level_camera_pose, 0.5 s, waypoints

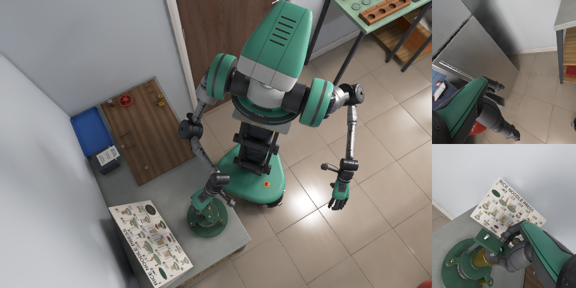R -129 1342 253, -4 100 -1, -80 -4 -59, 26, tips 15 27 124, 23 68 125, 7 68 126, -10 43 56, -22 42 51. L 497 1489 332, 0 100 2, 18 -2 98, 96, tips 15 12 123, 21 -101 126, 4 -106 126, -13 -107 122, -28 -104 102. Base. Camera 1609, -5 92 39, 100 5 0
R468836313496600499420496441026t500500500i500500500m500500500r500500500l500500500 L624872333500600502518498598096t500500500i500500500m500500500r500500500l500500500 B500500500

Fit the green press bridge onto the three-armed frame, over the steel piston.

R468836313496600499420496441033t500496500i500503500m500503500l501500501 Li500496499
